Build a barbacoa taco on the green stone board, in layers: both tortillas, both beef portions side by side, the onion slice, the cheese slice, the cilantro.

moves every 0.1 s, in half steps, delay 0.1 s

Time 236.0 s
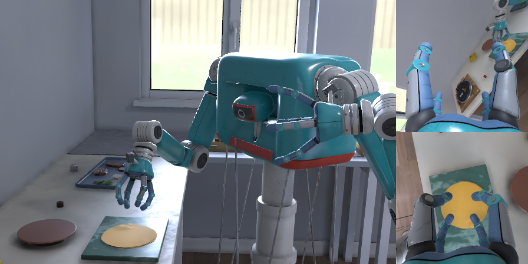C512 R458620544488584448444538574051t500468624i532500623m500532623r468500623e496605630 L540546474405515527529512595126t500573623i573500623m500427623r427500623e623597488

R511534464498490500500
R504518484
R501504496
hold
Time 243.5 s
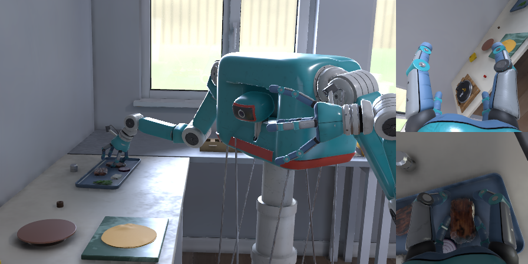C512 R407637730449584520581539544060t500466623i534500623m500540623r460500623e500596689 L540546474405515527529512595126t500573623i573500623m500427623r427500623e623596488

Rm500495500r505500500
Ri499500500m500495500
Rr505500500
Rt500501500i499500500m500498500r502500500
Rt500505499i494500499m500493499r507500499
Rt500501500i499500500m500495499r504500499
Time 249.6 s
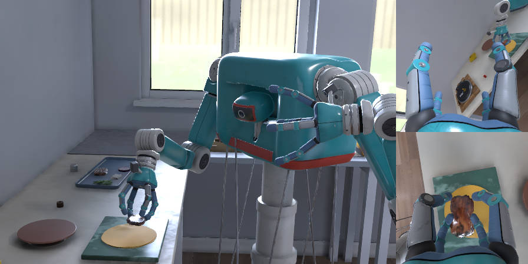C512 R461625541490584446442539572051t500467623i533500623m500532623r467500624e498605630 L540546474405515527529512595126t500573623i573500623m500427623r427500623e623597488

R503504495
hold
Rm500491497
R500500502
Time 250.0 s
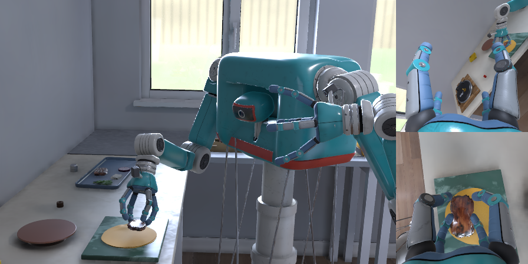C512 R461625540490583446441539571051t500467623i533500623m500532623r467500624e498605630 L540546474405515527529512595126t500573623i573500623m500427623r427500623e623597488

R500516502r511500496
R500530500m500491498
R502534500
R502530500t500496500i504500500m500495498r505500497
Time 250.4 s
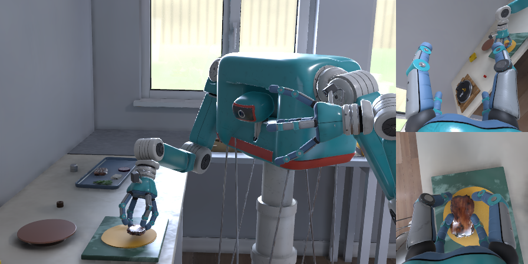C512 R461631540490583446441539571052t500467623i533500623m500533623r469500623e499606631 L540546474405515527529512595126t500573623i573500623m500427623r427500623e623597488

R500516500t500490500i510500500m500502499r498500499
R499500496t500496500i504500500m500498498r502500498
R499494496t500491500i510500500m500506500r494500500
R499494496t500493500m500507500r492500500
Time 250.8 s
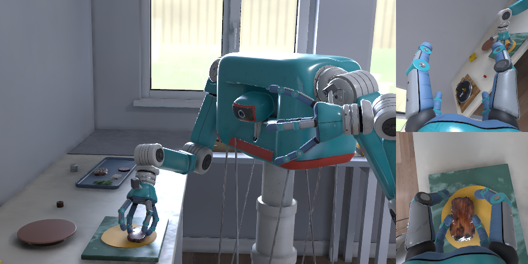C512 R461633540490583446441539571063t500460623i539500623m500537623r464500622e500606630 L540546474405515527529512595126t500573623i573500623m500427623r427500623e623597488

Ri507500500m500508500r491500500
Rm500507500r492500501
hold
hold
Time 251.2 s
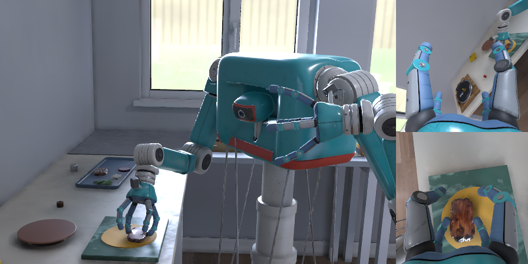C512 R461633539490583446441539571077t500454623i546500623m500545623r455500623e499606630 L540546474405515527529512595126t500573623i573500623m500427623r427500623e623597488

R501474502t500504500i496500500m500495500r505500500
R498450510500504500500t500512500i488500500m500488500r512500500
R492436533500514502500t500512500i488500500m500488500r512500500
R483438560500526502500t500512500i488500500m500488500r512500500e506508528
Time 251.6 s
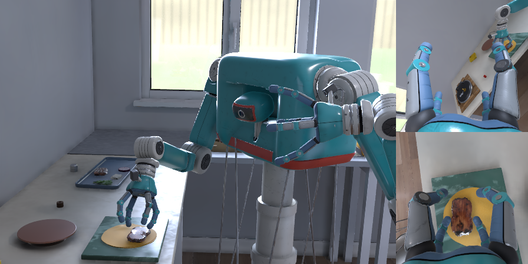C512 R460624542487583446444539573060t500463623i538500623m500537623r463500623e499606630 L540546474405515527529512595126t500573623i573500623m500427623r427500623e623597488

R477458585500534502500t500512500i488500500m500488500r512500500e515514547
R472482598499536504500t500512500i488500500m500488500r512500500e526518556
R471496604499536504500t500512500i488500500m500488500r512500500e535518560
R471498604499536504500t500512500i488500500m500488500r512500500e535514558
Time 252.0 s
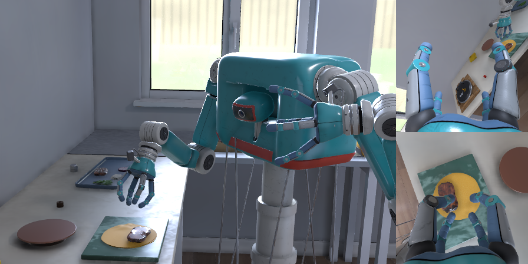C512 R454619562472582451464539585033t500477623i525500623m500524623r476500623e504609641 L540546474405515527529512595126t500573623i573500623m500427623r427500623e623597488

R471498604499536504500t500504498i495500498m500495498r505500498e534510556
R471498604499536504500t500512494i483500492m500483492r517500492e535508552
R471498602499536504500t500502500i496500500m500497500r503500500e534506547
R471498602500536502500t500509497i488500495m500488495r512500495e532504545
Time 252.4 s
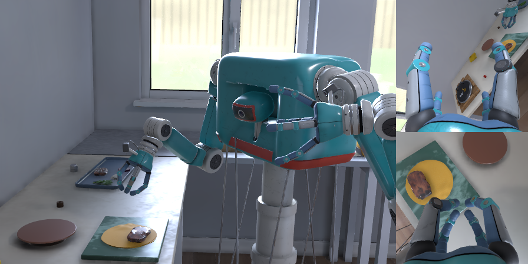C512 R447619585458581459487539591009t500488620i512500620m500511619r489500619e512611653 L540546474405515527529512595126t500573623i573500623m500427623r427500623e623597488

R471498602500536502500t500514492i481500488m500481488r519500488e533500541
R471498602499536504500t500499501i501500501m500501501r499500501e532500539
R471500602499536504500t500497502i502500502m500502502r498500502e528500536
R469500604499536504500t500493504i508500505m500507505r492500505e525498531
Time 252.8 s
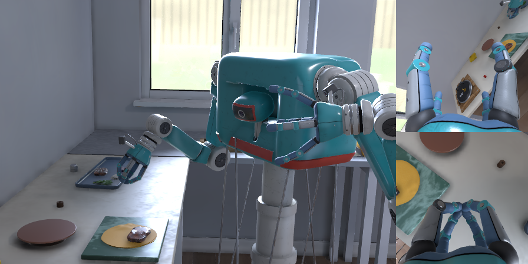C512 R440619607447580471511540591006t500490621i509500620m500509620r491500620e518611662 L540546474405515527529512595126t500573623i573500623m500427623r427500623e623597488

R469498602499536504500t500499501i501500501m500500501r500500501e524496527
R471498602499536504500t500497502i504500503m500504503r496500503e519496523
R471498602499536504500e516496520
R471498602500536502500e510496517
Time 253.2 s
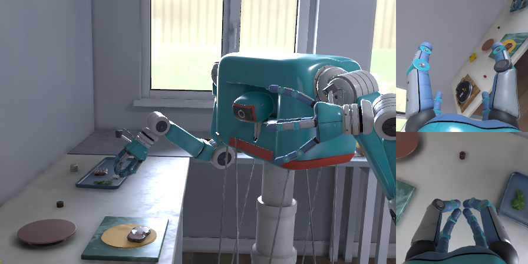C512 R433619630439578486534542584013t500486623i513500623m500513623r487500623e523611667 L540546474405515527529512595126t500573623i573500623m500427623r427500623e623597488

R469498602500536502500e504496515
R469498602499536504500i501500500m500501500r499500500e501496515
R469498602499536504500
R471498602499536504500
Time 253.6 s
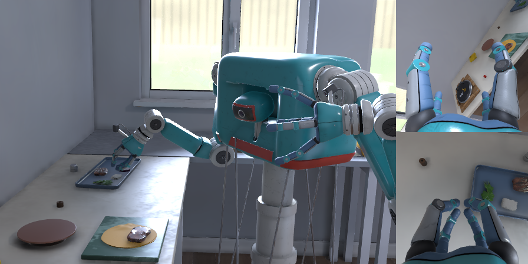C512 R426619652436577502554543572014t500486623i514500623m500514623r486500623e523610670 L540546474405515527529512595126t500573623i573500623m500427623r427500623e623597488

R469498602499534504500e485504484
R469498602500536502500e480504481
R470500600500536502500e474500489
R470504600499536504500e468500480
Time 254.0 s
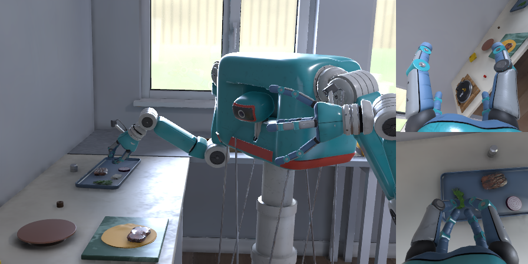C512 R420619674437576518570545555015t500486623i514500623m500514623r486500623e518610668 L540546474405515527529512595126t500573623i573500623m500427623r427500623e623596488

R473520592499536504500e470504470
R477536577499534504500e471504458
R482540555501526502500e478504462
R490534535502518500500e487502478
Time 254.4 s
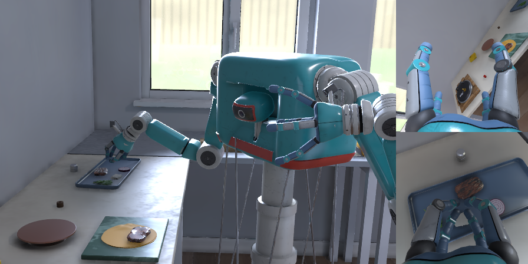C512 R414626692441574532580547537015t500486623i514500623m500514623r486500623e512611661 L540546474405515527529512595126t500573623i573500623m500427623r427500623e623597488

R496518517500510500500
hold
R500498500
hold
hold
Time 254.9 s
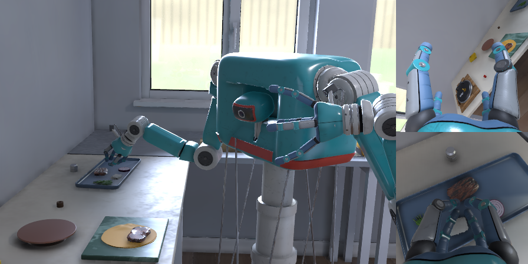C512 R414629694443574535582547533015t500486623i514500623m500514623r486500623e511611660 L540546474405515527529512595126t500573623i573500623m500427623r427500623e623597488

hold
R489504510
R475510519
R458516527
R451520531
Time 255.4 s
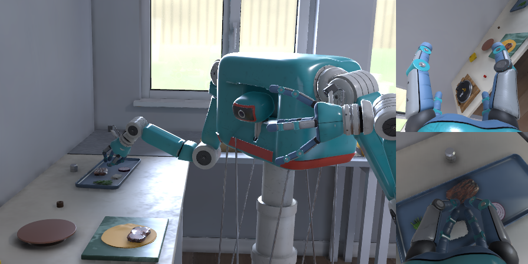C512 R410630696443574535582547533015t500486623i514500623m500514623r486500623e507609661 L540546474405515527529512595126t500573623i573500623m500427623r427500623e623597488

R454520530
R463520526
R478518515
R494516507e498498508
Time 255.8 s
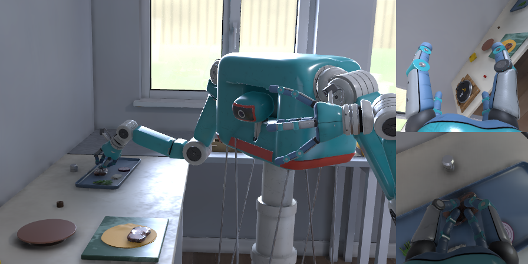C512 R401635702443574535582547533015t500486623i514500623m500514623r486500623e500607664 L540546474405515527529512595126t500573623i573500623m500427623r427500623e623597488

R510508500e513502505
R523502497
R528500496
R523498497
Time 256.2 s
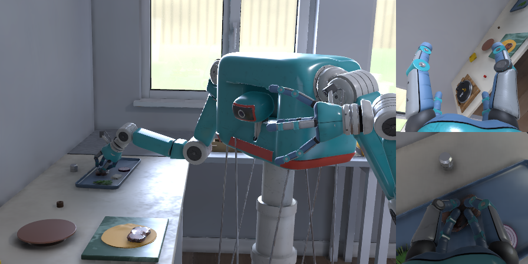C512 R403637702443574535582547533015t500486623i514500623m500514623r486500623e503608664 L540546474405515527529512595126t500573623i573500623m500427623r427500623e623596488

R515500499
hold
R502498500
Rr498500501
